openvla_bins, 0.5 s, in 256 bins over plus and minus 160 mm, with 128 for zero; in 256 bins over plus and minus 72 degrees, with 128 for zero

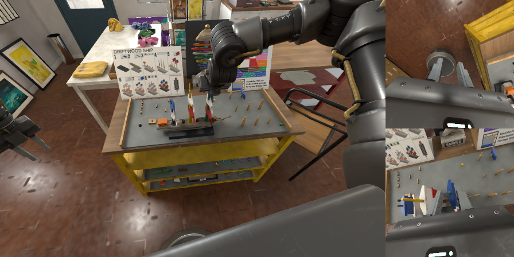R 72 -166 644, -5 0 100, 99 -13 5, 35. L -530 82 523, 11 70 70, 55 -64 54, 35. Base. Camera 1454, 0 -64 -76

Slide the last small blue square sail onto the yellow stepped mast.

129 122 87 128 128 128 82 128 128 128 128 128 128 81 128 128 128
